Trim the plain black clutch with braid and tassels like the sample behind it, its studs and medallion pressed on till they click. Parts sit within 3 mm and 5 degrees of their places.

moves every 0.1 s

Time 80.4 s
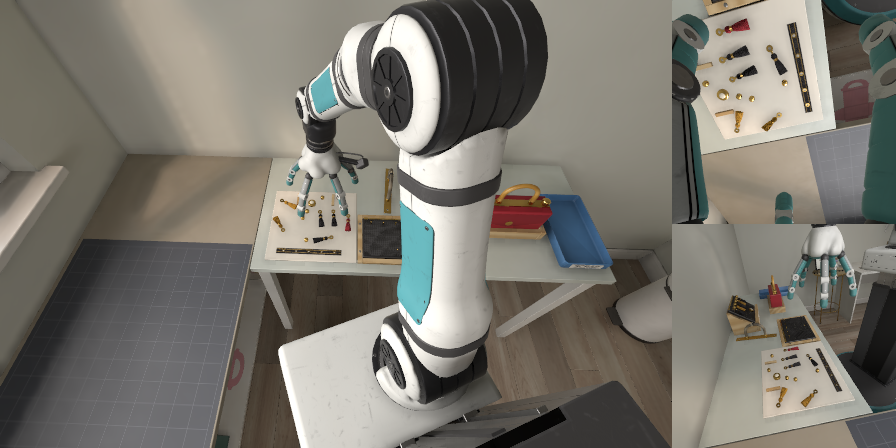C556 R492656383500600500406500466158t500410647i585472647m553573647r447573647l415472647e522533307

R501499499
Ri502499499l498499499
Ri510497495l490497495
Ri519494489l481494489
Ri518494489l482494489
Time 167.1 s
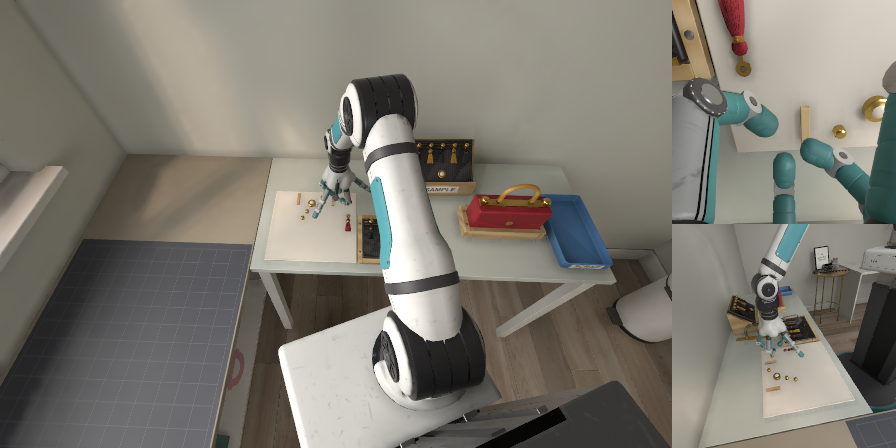C556 R501714423501600499452501588026t500479633i611464631m512517633r488517633l392465633e517577354

R467505523501508501500
R473505519501506501500
R479505515500505501500
R486505510500504500500
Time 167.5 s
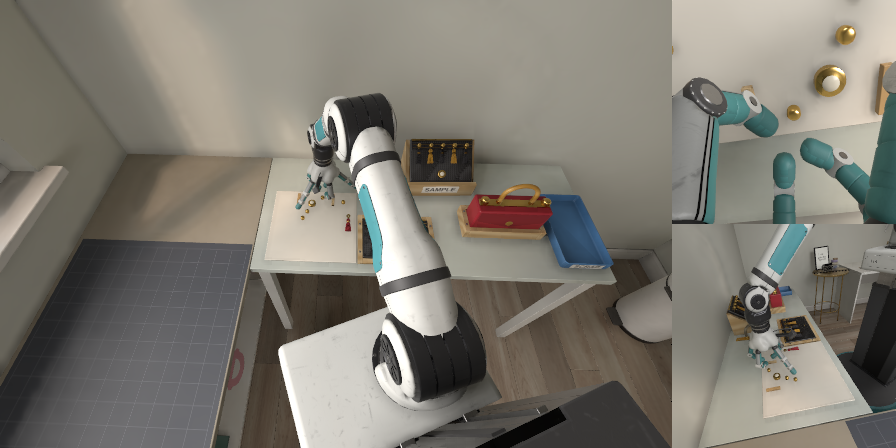C556 R490717431500600499460501592026t500479633i611464631m512517633r488517633l392465633e511587357

R493505505
R497503502501501501500
hold
hold
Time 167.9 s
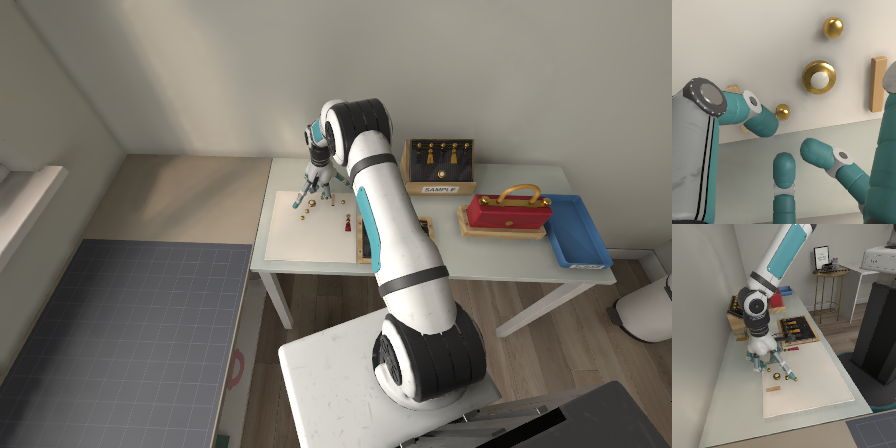C556 R488718433500600500462500592026t500479633i611464631m512517633r488517633l392465633e510590357

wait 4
R501499500
hold
hold
hold
R501502499
R501505499
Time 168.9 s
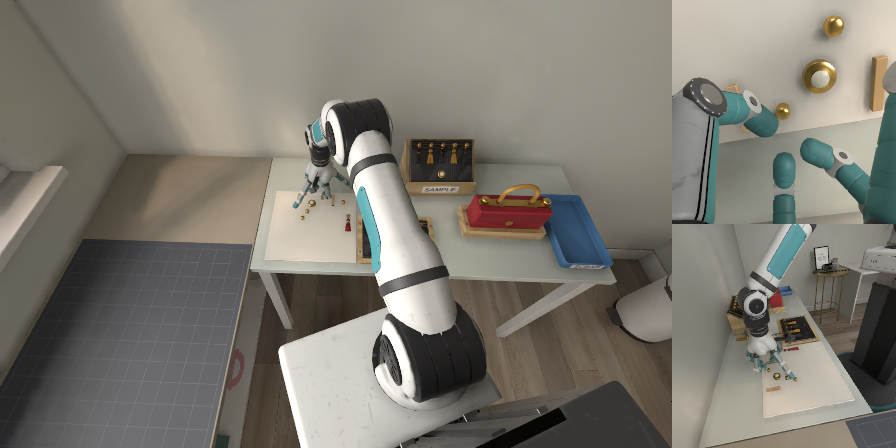C556 R488719433500600500462500592026t500479633i611464631m512517633r488517633l392465633e510590357

R501510499
R501514499
R501515499
R501512500
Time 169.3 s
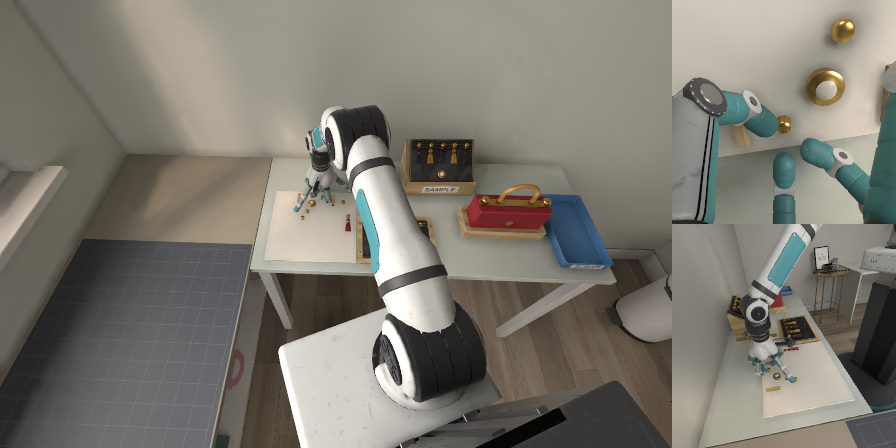C556 R488724433500600500462500592026t500479633i611464631m512517633r488517633l392465633e510594358

R501510499
R501508499
R501505499
R501502499
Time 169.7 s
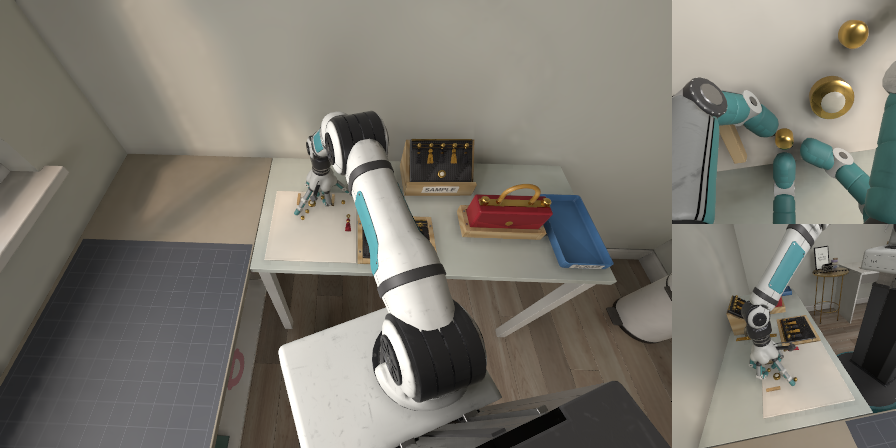C556 R488728433500600500462500592026t500479633i611464631m512517633r488517633l392465633e510597359

R500500500
hold
Rl497499498
R501499499l499499499
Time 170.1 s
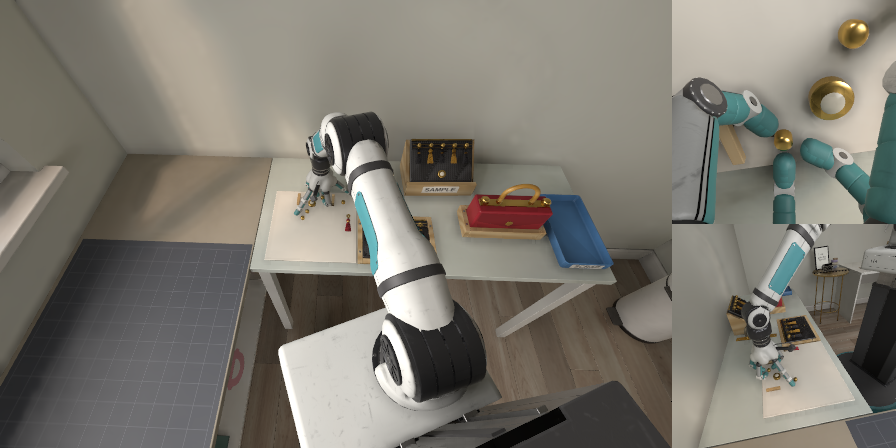C556 R488729433500600500462500592026t500479633i611464631m512517633r488517633l391465633e510598359

Rt500502500i501500499m499498500r501498500l496498496
Rt500505500m497496500r503496500
Rm497496500
Rt500505500i502499498m497496500r503496500l499500499
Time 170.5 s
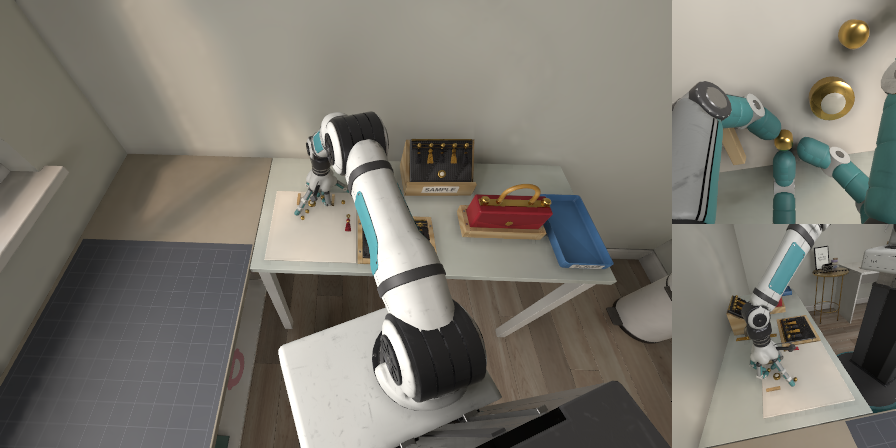C556 R488729433500600500462500592019t500483633i610464632m510514633r490514633l387463629e510598359

Rt500505500m497496500r503495500
Rt500505500m497496500r503495500
Rt500505500m497496500r503495500
Rt500501498m499499498r501499498
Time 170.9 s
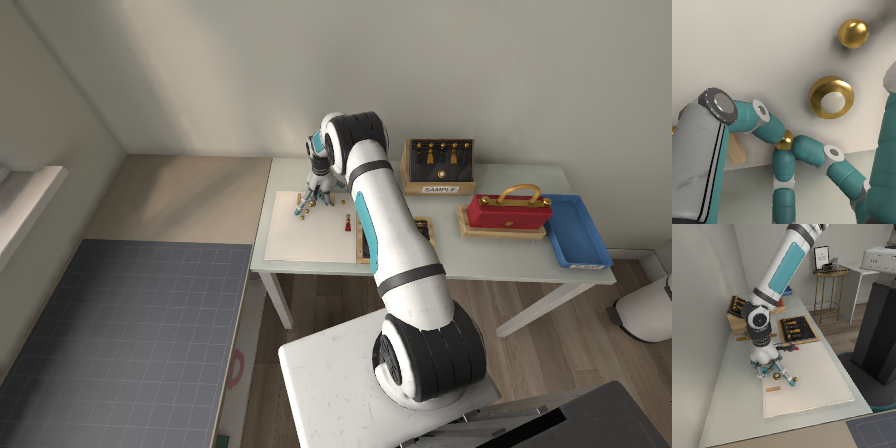C556 R488728433500600500462499592011t500487634i611464631m508511634r492511634l387463629e510598359

R501499499t500501497i499501501m499499497r501499497l504501503
R501496499i498501502l505502505
R501491499t500502499i498501502m499499499r501499499l506502505
R503483498500499500500i498500501l505502504
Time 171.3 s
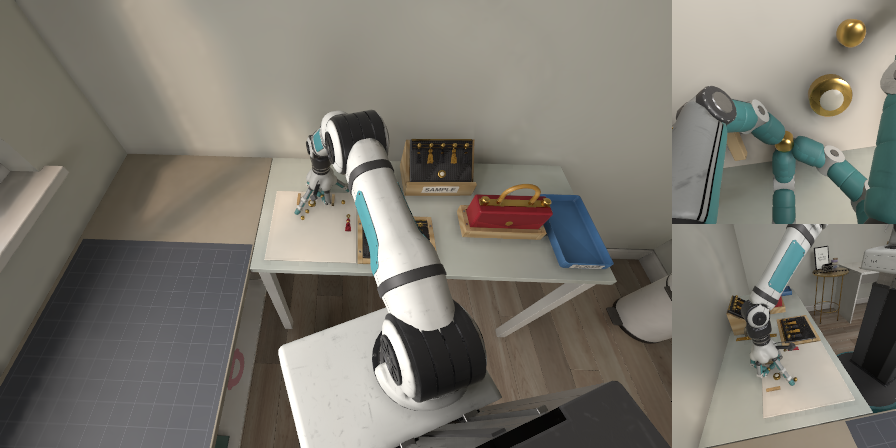C556 R488727433500600500462500592011t500487632i609465633m508511632r492511632l391465633e510596359

R506477496500497500500l503501502
R514471492500493500500l502501502
R523468487500489500500i496502503
R533466482500484500500
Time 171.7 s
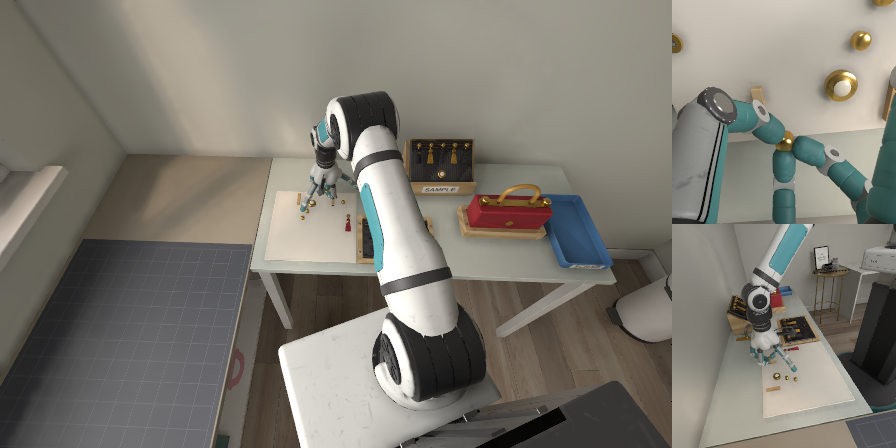C556 R494715429500600501453499588011t500487633i607465634m508511633r492511633l395466636e513584356

R541467477499479500500
R546470473499476500500m499498499l499499499
R549474471500475499500
R551479470500474499500
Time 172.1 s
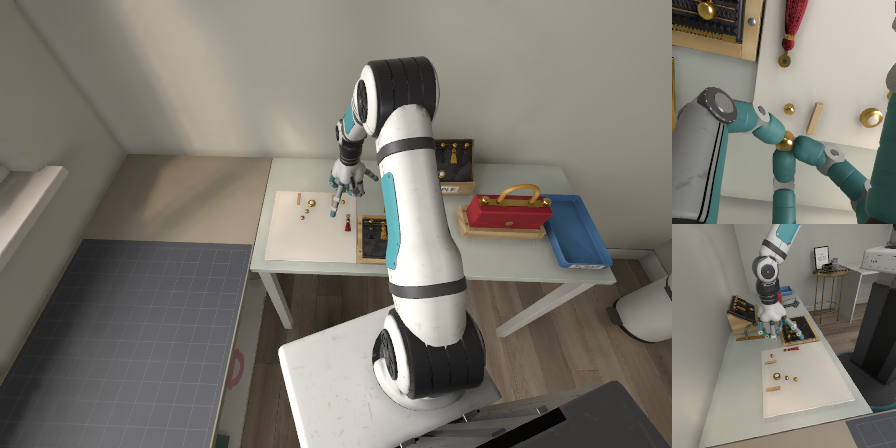C556 R513703418500600501425499567011t500487633i604467637m508511633r492511633l395466636e523566348

R552484469499473500500
R551492470499473500500
R549501472500475499500
R537515478500481499500
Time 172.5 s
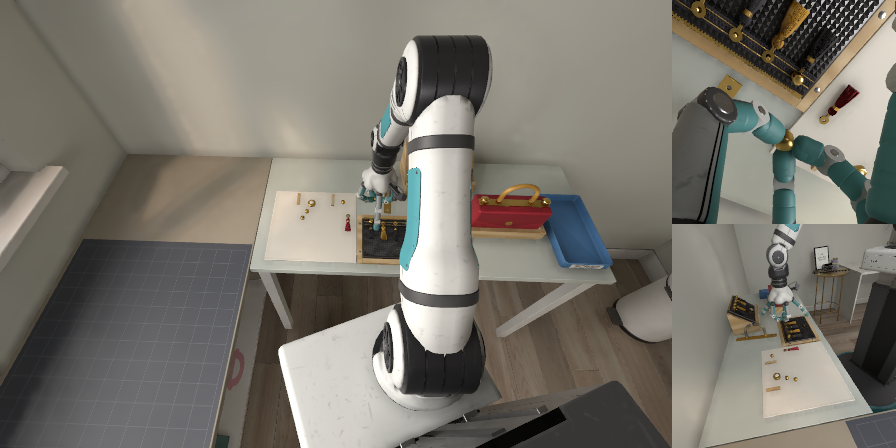C556 R535699406499600501405499533011t500487633i604467637m508511633r492511633l394465635e534556342

R523527486499488499500
R510530493499494499500
R503526498
R500517499501500500500
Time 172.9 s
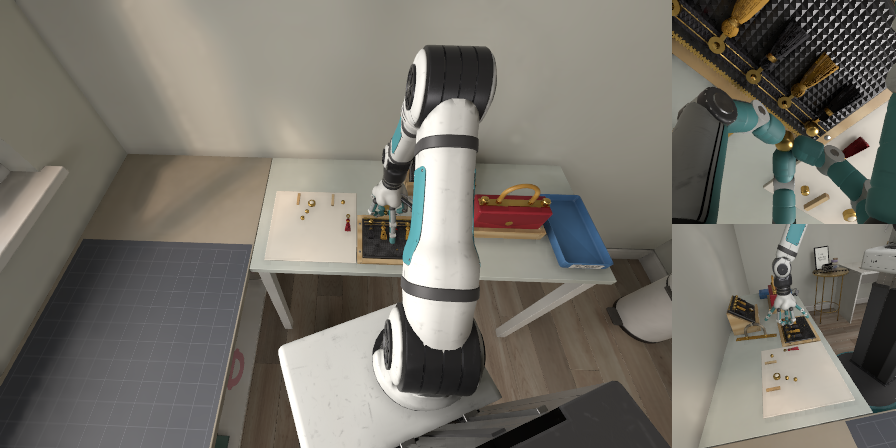C556 R541711402500600499402500521011t500487633i604467637m508511633r492511633l394465635e538563347

R500510499
hold
hold
R500499500
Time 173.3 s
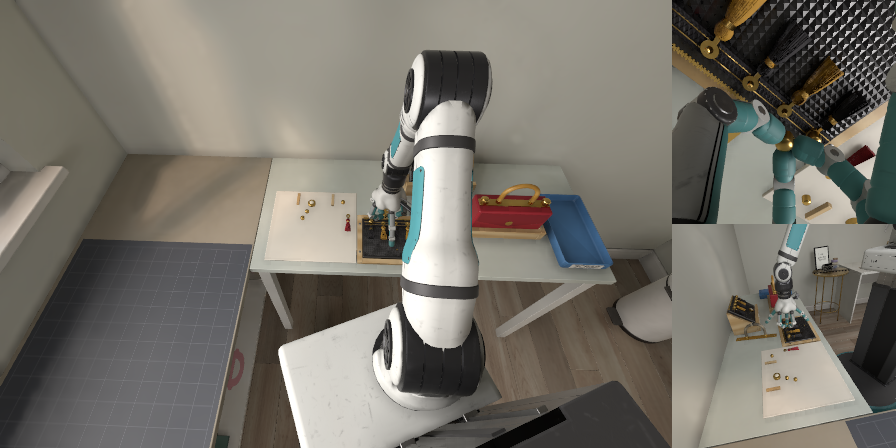C556 R541714402500600500402500522011t500487633i604467637m508511633r492511633l394465635e538564348

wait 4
R500499499
hold
hold
R500502499
R500505499
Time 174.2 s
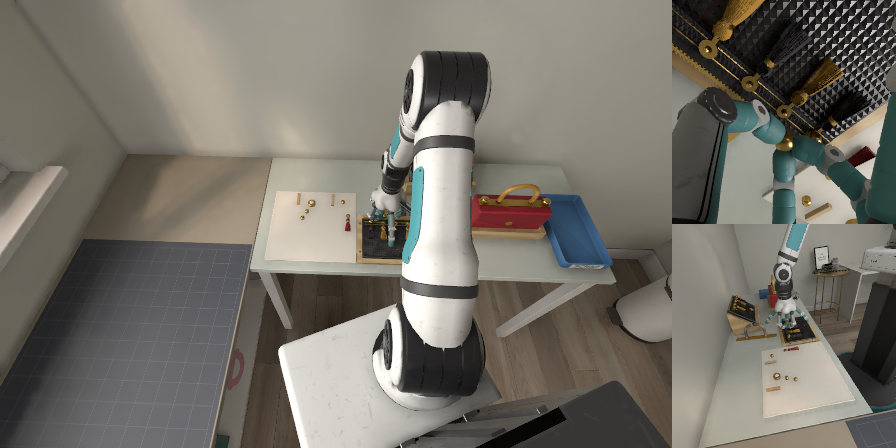C556 R541715402500600500402500522011t500487633i604467637m508511633r492511633l394465635e538565348

R500510499
R500513500
R500513499
R500511499
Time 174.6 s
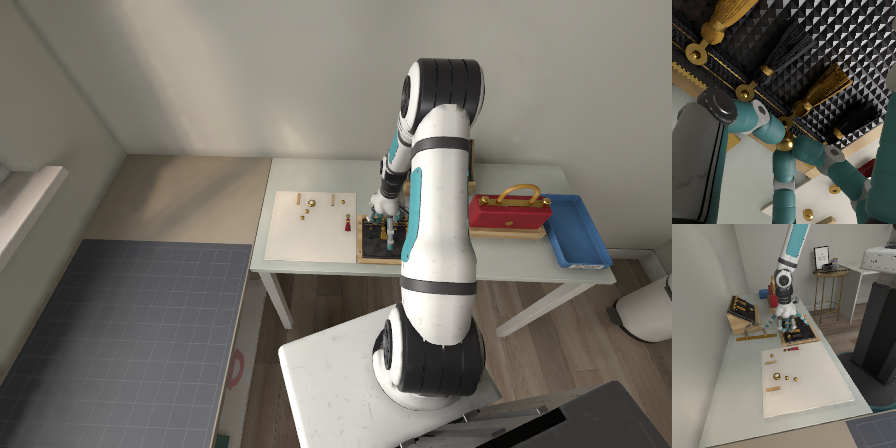C556 R541720402500600500402500522011t500487633i604467637m508511633r492511633l394465635e538569351

R501509499
R501507499
R500504499
R500502499
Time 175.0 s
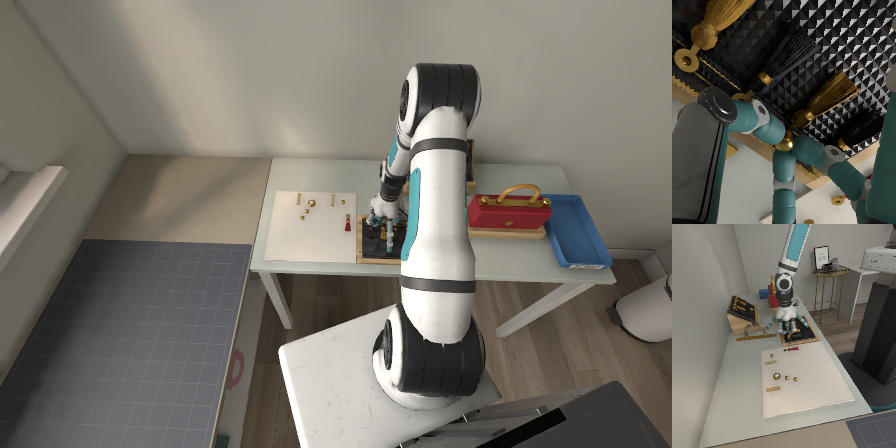C556 R541723402500600500402500522011t500487633i604467637m508511633r492511633l394465635e538571352

hold
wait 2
Rt500501499m499499499r501500499
Rt500500501m500499500r500499500
Rt500499500m500501500r499500500
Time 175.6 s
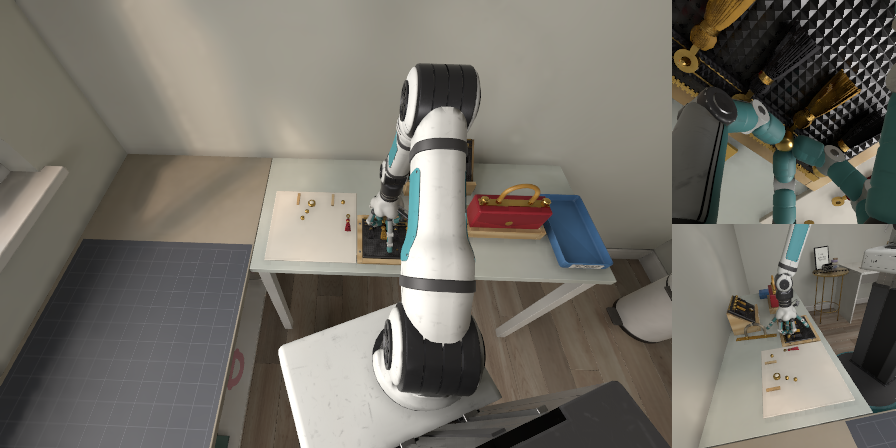C556 R541724402500600500402500522012t500487633i604467637m508511633r492511633l394465635e538571353

Rm501501500r499501500
Rt500499499
Rt500498500m501502500r499502500
Rt500495500i501500500m503504500r497504500
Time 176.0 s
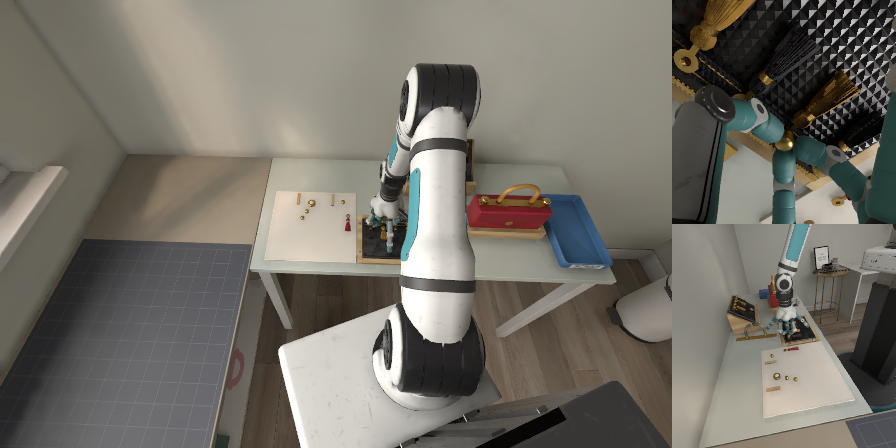C556 R541723402500600500402500522014t500485633i604467637m509512633r491512633l394465635e538571353

Rt500494500i505498496m503505500r497505500l496499497
Ri506498495l495499496
Ri506498495m501502500l495498495
Ri505498496r499501500l496499496
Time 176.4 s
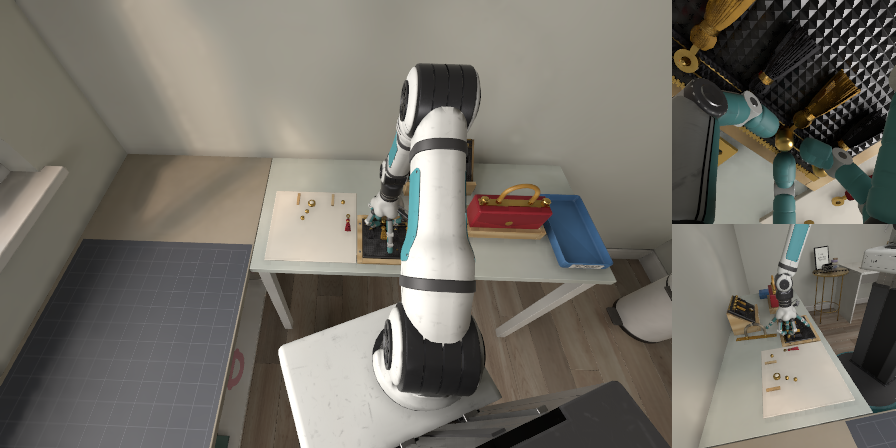C556 R541724402500600500402500522025t500479633i609465632m512517633r488517633l390464632e538571353

Ri503499497
R500498499
R500496499i502499498
R500493499
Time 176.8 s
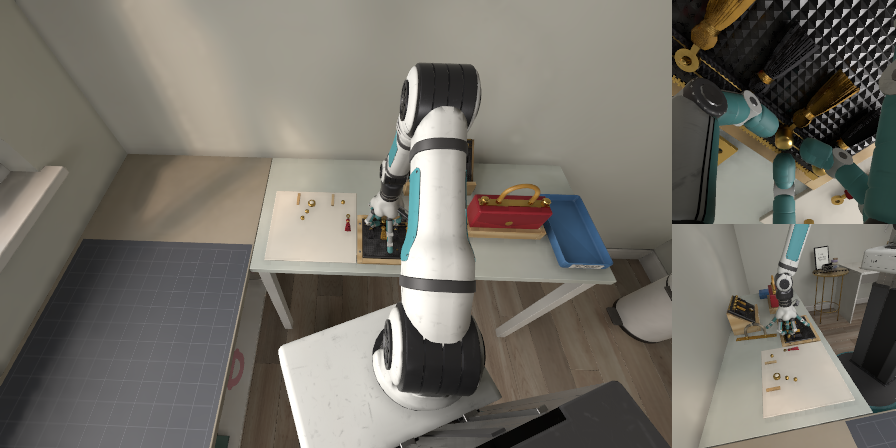C556 R541723402500600500402500522026t500479633i610464632m512517633r488517633l391465633e538571352

R500489499
R500482499i501500498
R501471500
R499460500
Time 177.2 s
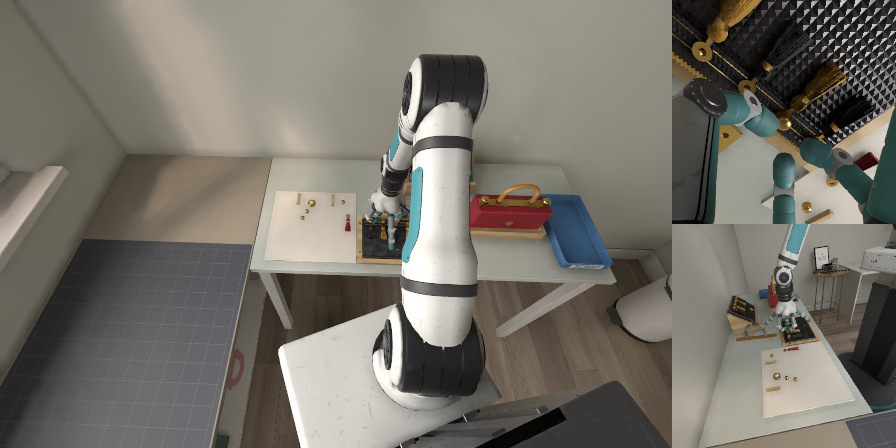C556 R541715402500600501402500522026t500479633i612464630m512517633r488517633l391465633e538565348

R495451500
R480459501i500500501
R458480504i499500502
R442499506499500500500i500500501
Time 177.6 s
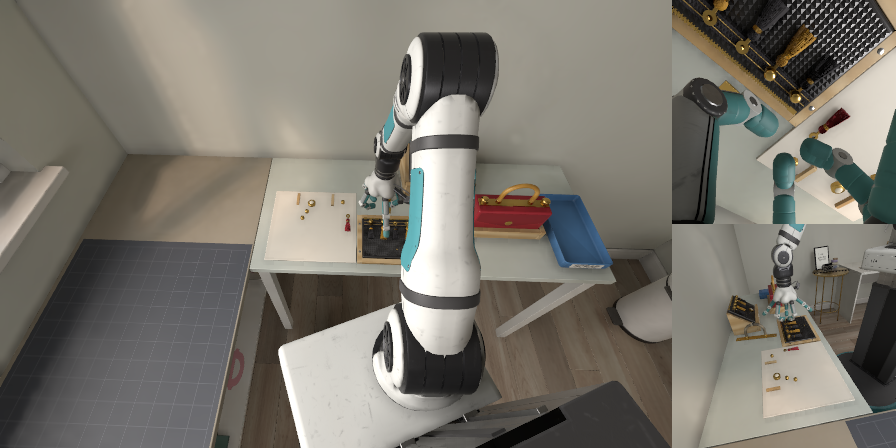C556 R531699403500600501402500522026t500479633i613463629m512517633r488517633l391465633e532556341

R438509507
R439513506
R440515505
R442517506
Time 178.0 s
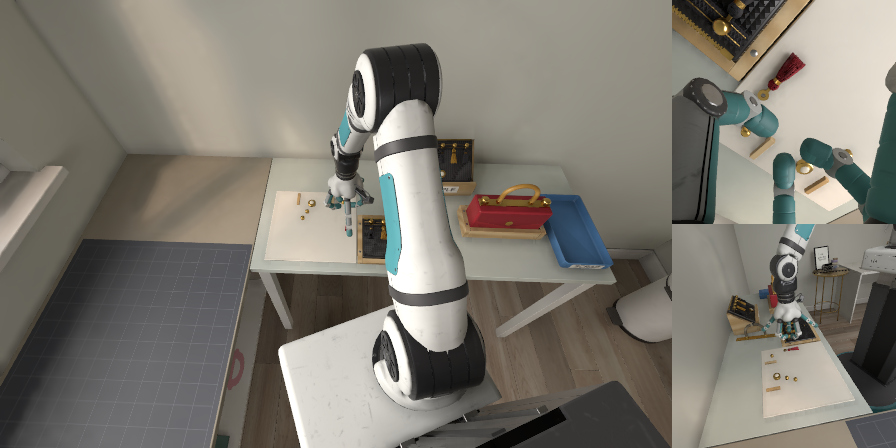C556 R504705406501600500402501522026t500479633i612464630m512517633r488517633l391465633e518562345

R443518506
R448518505
R454516504
R463514504
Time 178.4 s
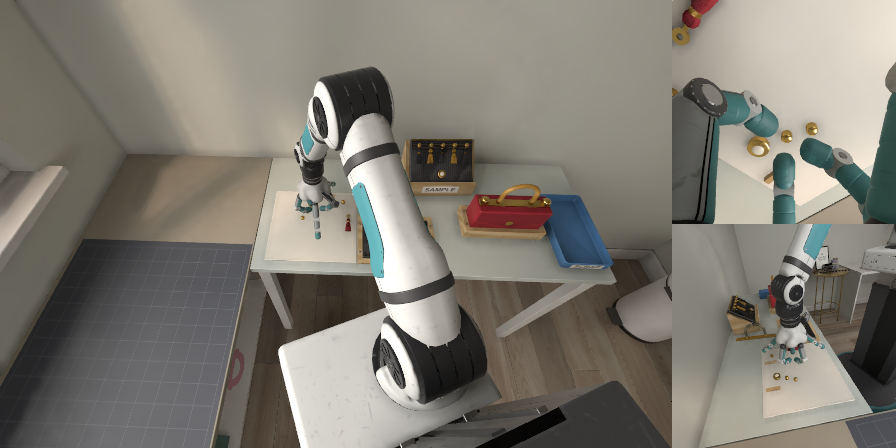C556 R481713409501600500402501522026t500479633i612464630m512517633r488517633l391465633e505572348

R472512503
R481510501
R489507501
R495504500
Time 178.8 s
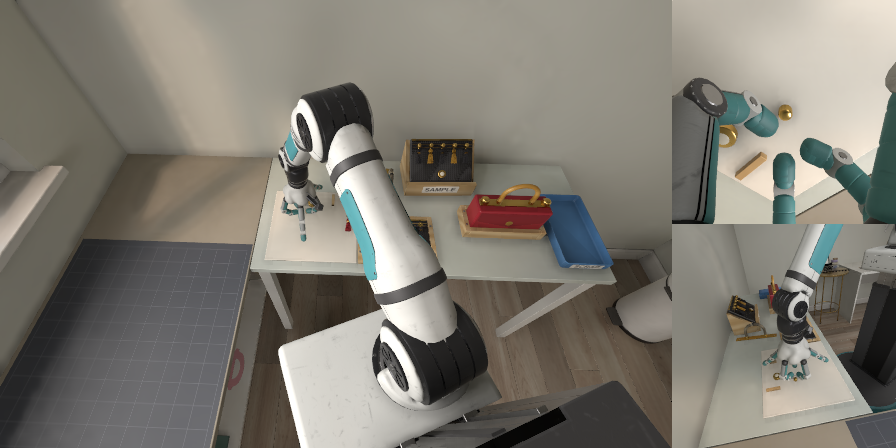C556 R472718410500600500402500522026t500479633i612464630m512517633r488517633l391465633e500578349

hold
hold
hold
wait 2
R502499500
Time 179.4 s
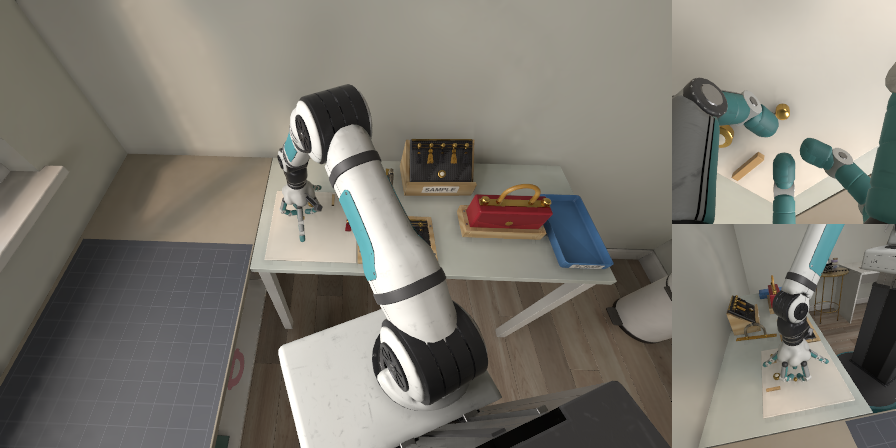C556 R471718410500600500402500522026t500479633i612464630m512517633r488517633l391465633e500579349

hold
hold
hold
R501502500
R501505500
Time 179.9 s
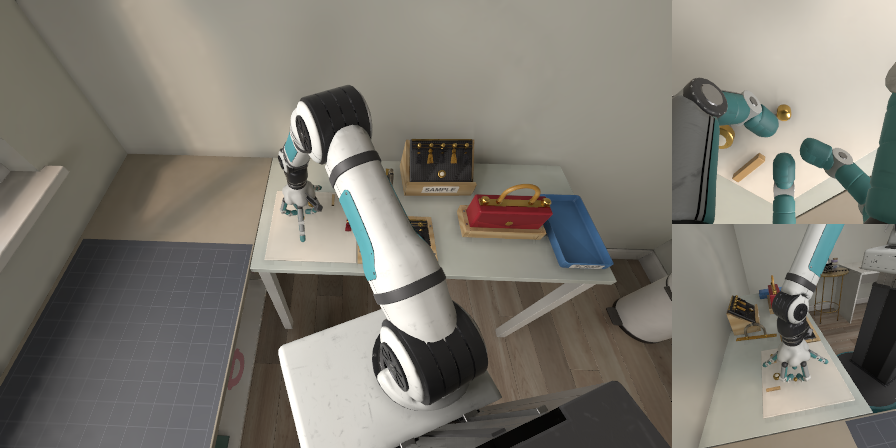C556 R471719410500600500402500522026t500479633i612464630m512517633r488517633l391465633e500579349

R501510500
R501513499
R502514499
R501512500
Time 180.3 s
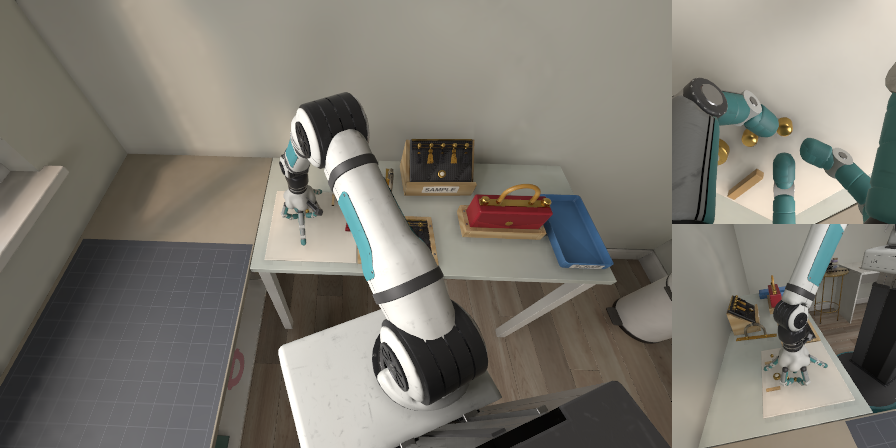C556 R471725410500600500402500522026t500479633i612464630m512517633r488517633l391465633e499583351

R501510499
R501508499
R501505500
R501503499
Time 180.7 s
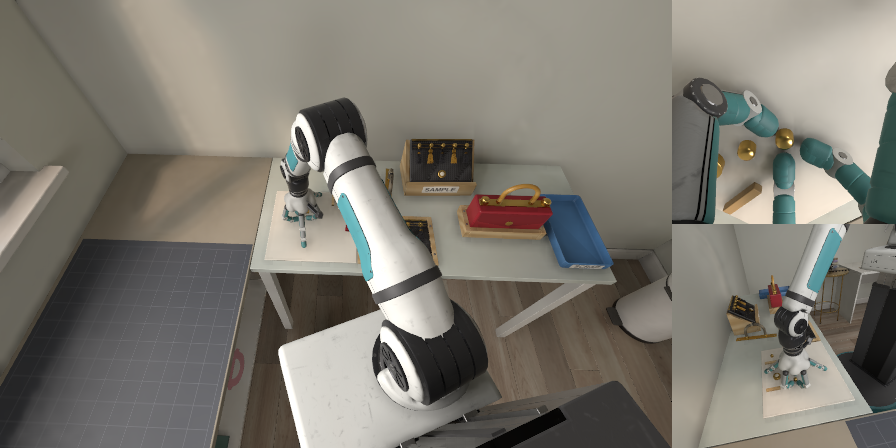C556 R471728410500600500402500522026t500479633i612464630m512517633r488517633l391465633e499586352

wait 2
R501499500
hold
Rt500502500m499498500r501498500
Rt500505500m497496500r503496500
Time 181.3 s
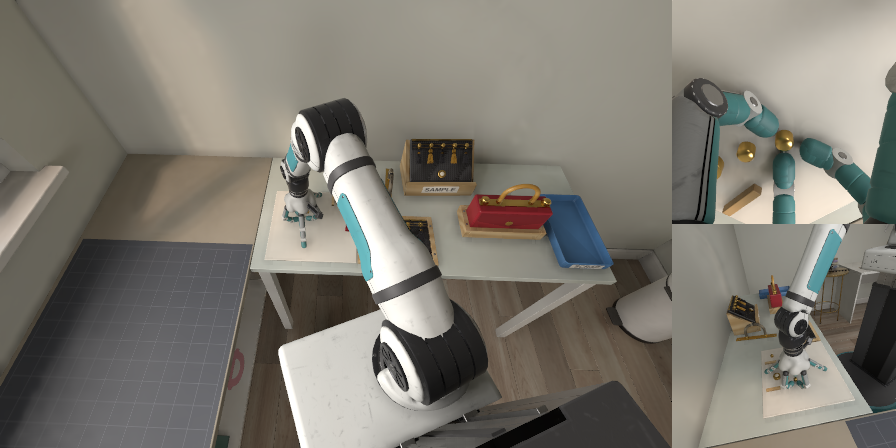C556 R471729410500600500402500522024t500480633i612464630m512516633r488516633l391465633e498586352

Rt500505500m497496500r503496500
Rt500505500m497496500r503496500
Rt500505500m497495500r503496500
Rt500505500m497495500r503496500
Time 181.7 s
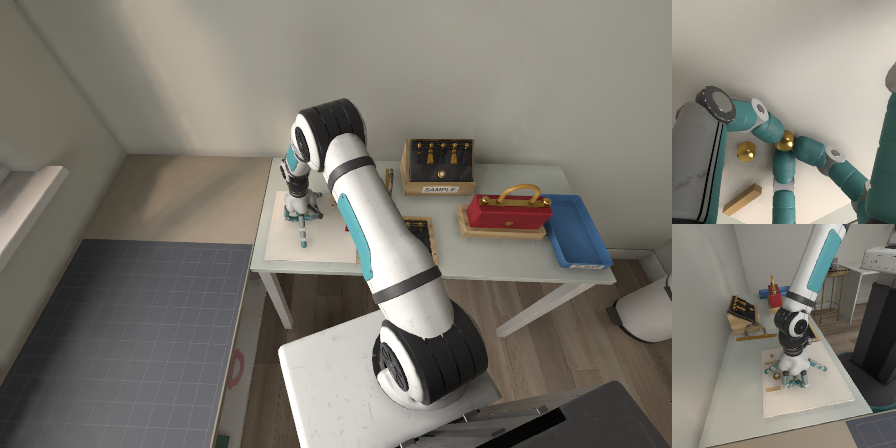C556 R471729410500600500402500522012t500487633i612464630m508512633r491512633l391465633e499586352

Rt500505500m497495500r503496500
Rt500501499m499499499r501499499
Rt500502497i499500501m498498497r501499497l498499498
R501497499i498501502l499500499
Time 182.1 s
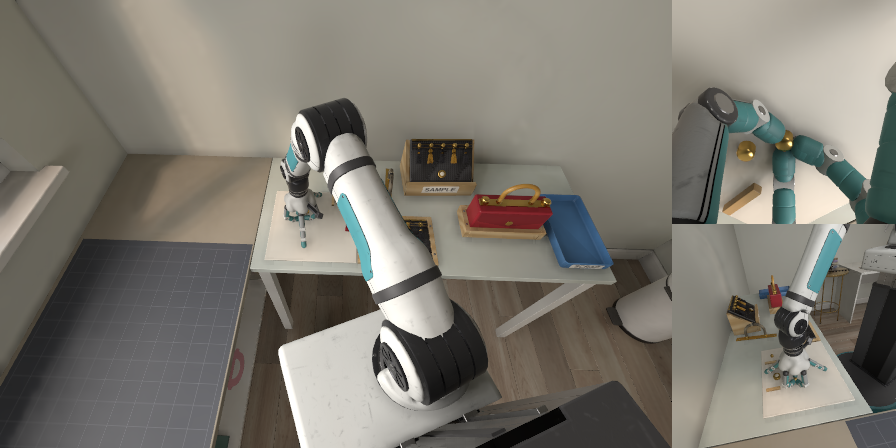C556 R471729410500600500402500522011t500487633i612464630m508511633r492511633l391465633e499586352

R502491499i497501503m499498498r501499498l501500500
R507484499t500502499i497501503
R513479498
R523475497
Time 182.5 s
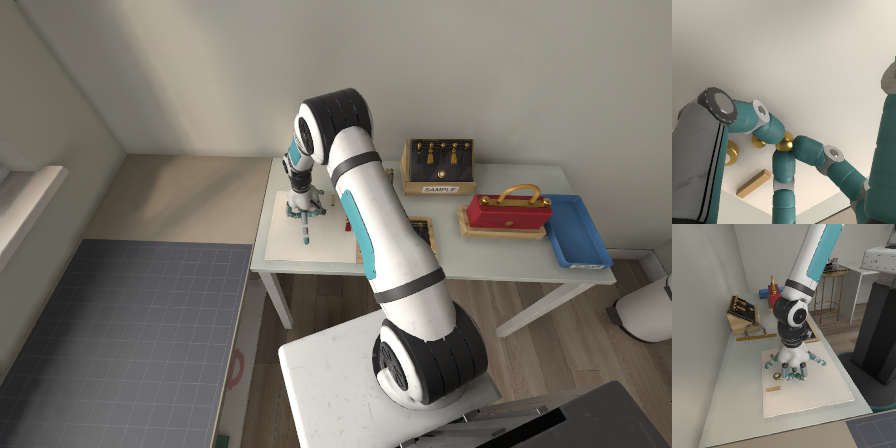C556 R475721410500600500402500522011t500487633i609465633m508511633r492511632l396466637e501581350

R534475496
R545474496
R552474495
R557475493
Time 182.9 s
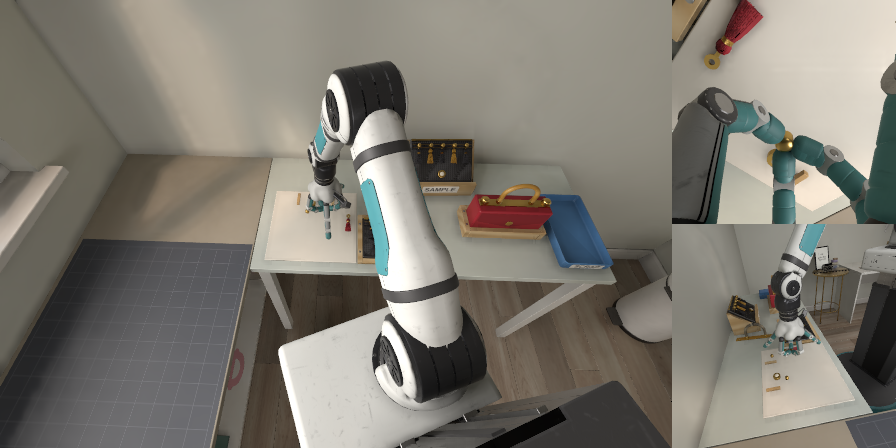C556 R495710408500600500402500522011t500487633i609465633m508511633r492511632l396466637e511569348

R559477493
R559479494
R560482494
R561485493
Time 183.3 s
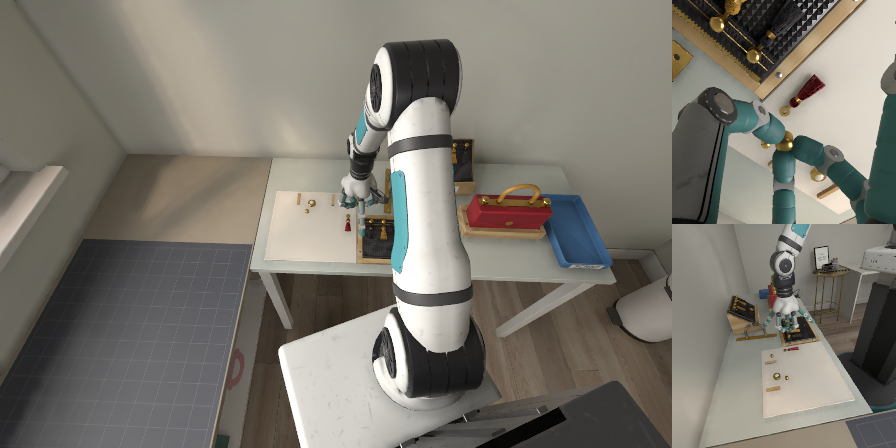C556 R521702405499600500402499522011t500487633i609465633m508511633r492511632l396466637e525559344

R561487493
R560492493
R558500493t500502498i499500501r501499500l496499497
R545513495
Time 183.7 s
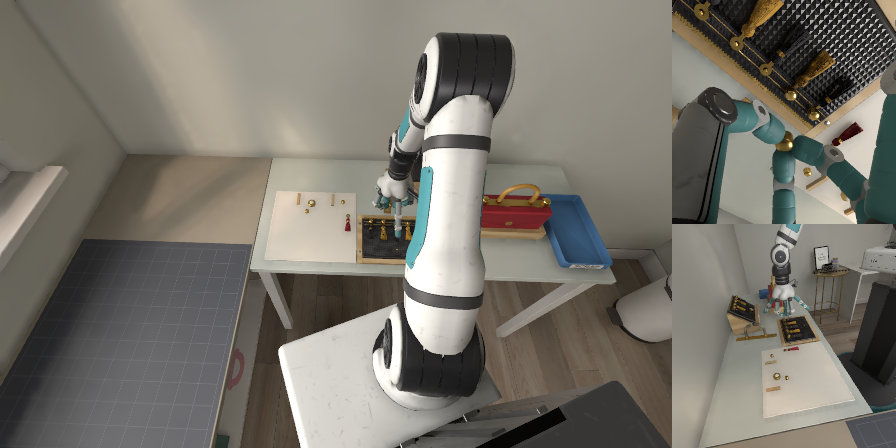C556 R546701402499600500402499522011t500487633i608465634m508511633r492511633l395466636e539556341

R530524496
R514527498
R504525499
R500518499
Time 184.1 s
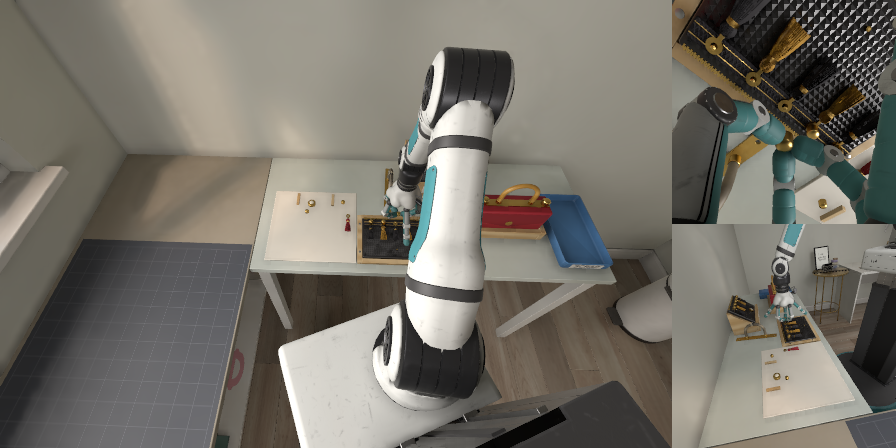C556 R552712401500600500402500522011t500487632i608465634m508511633r492511633l392465634e544563346

R500510499
R500504499
hold
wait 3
R499499499
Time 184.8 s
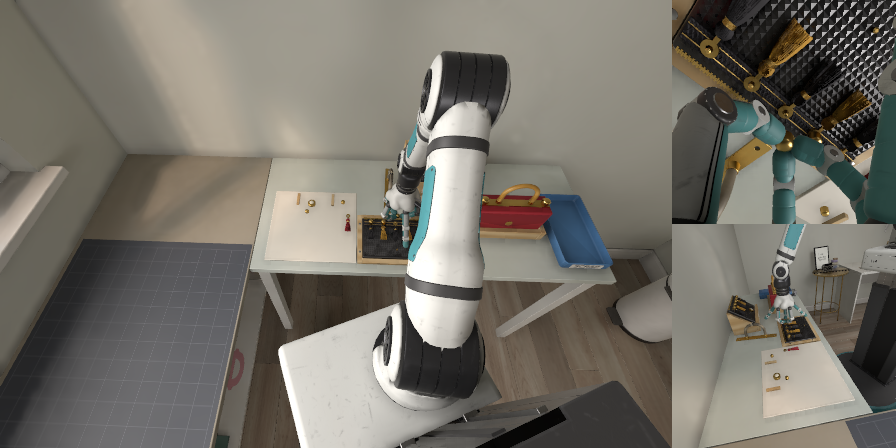C556 R552714401500600500402500522011t500487632i608465634m508511633r492511633l392465634e544565348

hold
R499499499
hold
hold
hold
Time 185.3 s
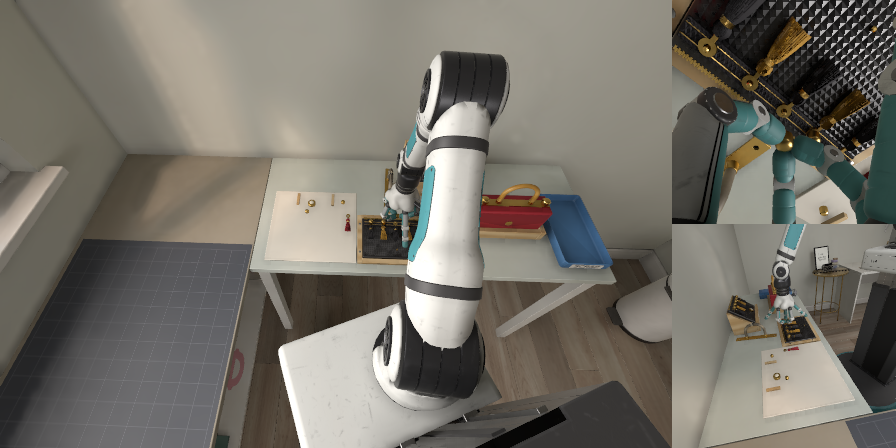C556 R551714401500600500402500522011t500487632i608465634m508511633r492511633l392465634e543565348

R500502499
R500505499
R500510499
R500513499
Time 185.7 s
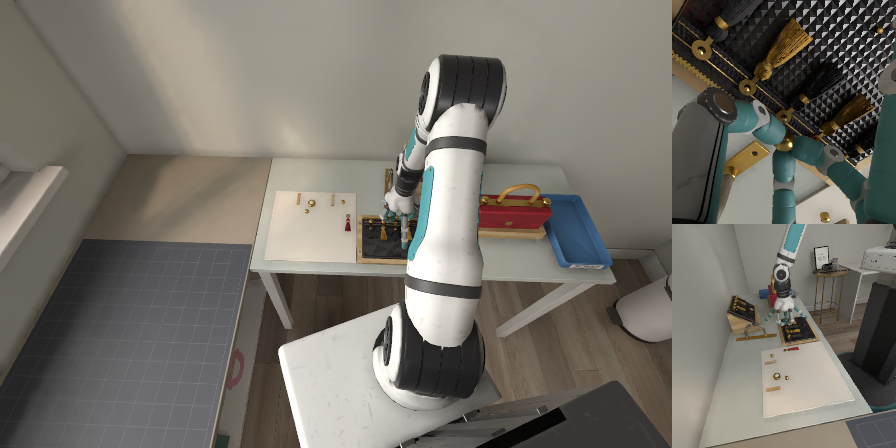C556 R551718401500600500402500522011t500487632i608465634m508511633r492511633l392465634e544567349

R500513499
R500511499
R500509499
R501507500
